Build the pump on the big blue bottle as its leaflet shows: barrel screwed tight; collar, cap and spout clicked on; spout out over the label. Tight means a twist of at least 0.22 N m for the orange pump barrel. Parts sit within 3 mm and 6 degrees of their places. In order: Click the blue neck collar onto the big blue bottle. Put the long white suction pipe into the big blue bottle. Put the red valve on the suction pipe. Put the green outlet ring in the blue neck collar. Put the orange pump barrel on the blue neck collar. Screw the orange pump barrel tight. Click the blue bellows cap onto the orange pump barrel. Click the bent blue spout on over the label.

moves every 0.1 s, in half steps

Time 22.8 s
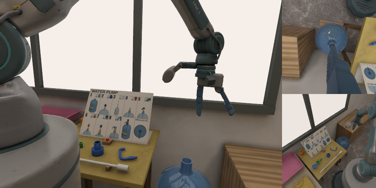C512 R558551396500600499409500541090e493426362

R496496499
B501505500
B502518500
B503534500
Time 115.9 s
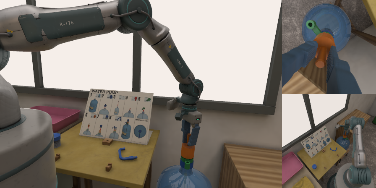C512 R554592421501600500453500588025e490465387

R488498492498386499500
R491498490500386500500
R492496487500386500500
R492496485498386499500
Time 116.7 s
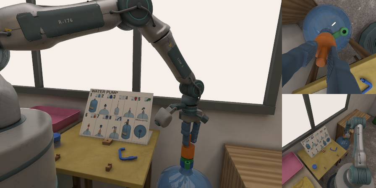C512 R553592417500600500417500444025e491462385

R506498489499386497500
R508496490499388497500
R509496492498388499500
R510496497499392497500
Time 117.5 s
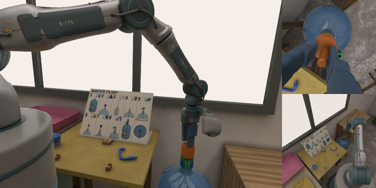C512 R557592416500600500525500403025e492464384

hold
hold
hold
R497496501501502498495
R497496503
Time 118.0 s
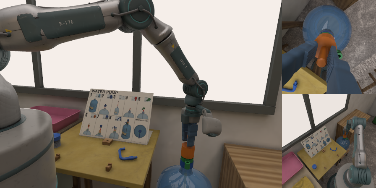C512 R557593416500600500524500403025e492464384

R496496505500500500482
hold
hold
R496496499
hold
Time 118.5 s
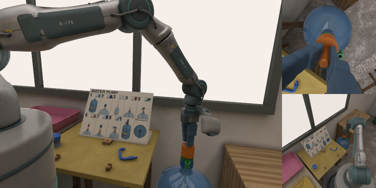C512 R556592417500600500525500403014e492464384

R496504499
R494510498502504501500
R492516497502524501500
R491520497500548500500
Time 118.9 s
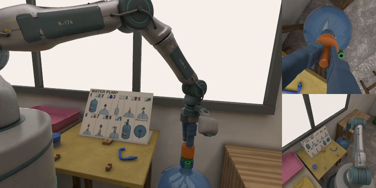C512 R556593417501600500513500401014e492465384

R488520498502578501500
R486520497502602501500
R487516500501614503500
R487512502503614503500
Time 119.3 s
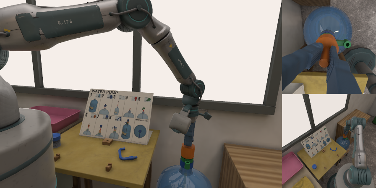C512 R555593417501600499444500417014e491464385

R488510504503614503500
R490510505503616503500
R490510505503616503500
R492510506504614501500
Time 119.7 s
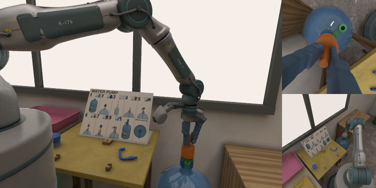C512 R554593418501600499401501486014e491464386

R494510506504614501500
R496510507504616501500
R496510505504616501500
R498510506504614501500
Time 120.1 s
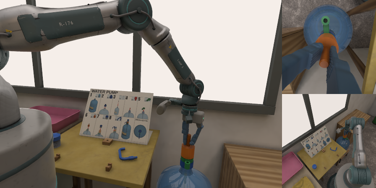C512 R555593420500600499423501564014e491465386

R499510504504614501500
R501510504504616499500
R501510503504616499500
R502510501504616499500
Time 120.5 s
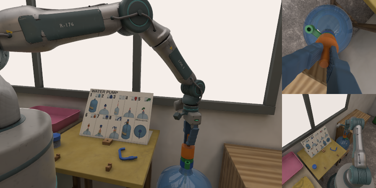C512 R556593420500600499496501600014e491467386

R503510499504614499500
R501510498503614499500
R501510496503616499500
R499510496504616499500
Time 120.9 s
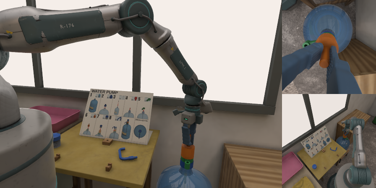C512 R557593420500600499572501570014e492468386

R498510493503616499500
R498510493503614499500
R496510492503614499500
R494510492503616499500
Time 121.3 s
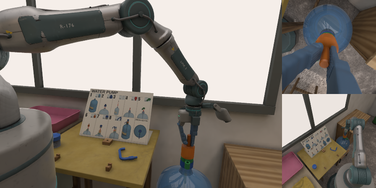C512 R558593418500600499600500494014e492468385

R494510492503616499500
R492510493503612499500
R493506496503592499500
R495502496503568499500
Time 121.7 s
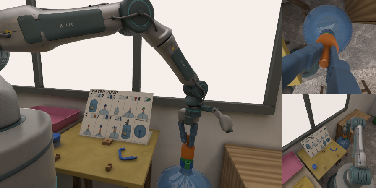C512 R557593417500600499571500429014e492467385

R494500498503538499500
R496500499
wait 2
R496500499501500498512
hold
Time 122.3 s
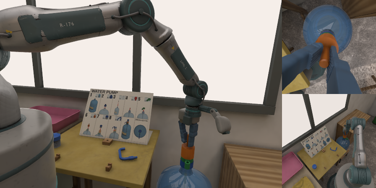C512 R557593417500600499563500422014e492466384

hold
hold
hold
hold
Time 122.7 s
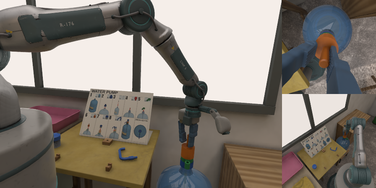C512 R557594417500600500563500422026e492466384

R501496498500488500540
R510494495500466500540
R519494494501438498532
R524496498501412498500
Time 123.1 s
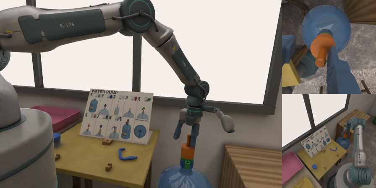C512 R559593416500600500580500439066e493467384

R525496508501396498500
R523496520499390497500
R514498528499388497500
R500502532501390498500
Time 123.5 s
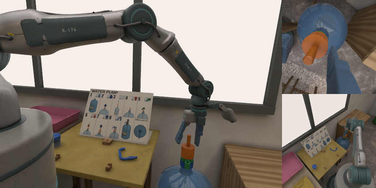C512 R564593420500600500599500513072e494473385

R488506530501390498500
R480506527501390498500
R473506523501390498500
R469506517501390498500
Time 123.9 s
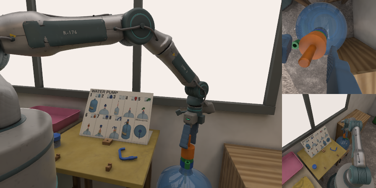C512 R561596426500600500559500581072e493474389

R467506510500390500500
R465506505500390500500
R463508498500390500500
R463506492498390499500
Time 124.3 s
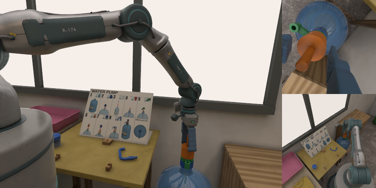C512 R554598427500600500482500598072e491471390

R467506485498390499500
R471506480500390500500
R475506473500392500500
R481506470498392499500
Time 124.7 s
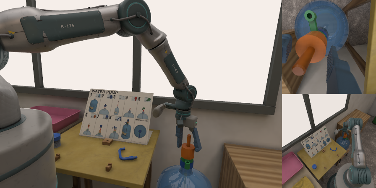C512 R549599423501600501416500555072e490466389

R486508468498390499500
R493506466498390499500
R500506464498390499500
R507506467498390499500
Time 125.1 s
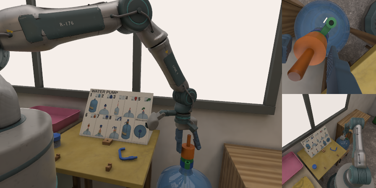C512 R547601417500600500403501477072e491465386

R510506472498402499500
R513506481498424499500
R510504489499452497500
R504500495499478497500
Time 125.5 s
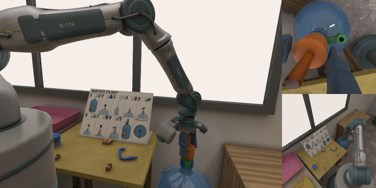C512 R550603413500600500430500428072e493467384

hold
R496496501500500500500
hold
hold
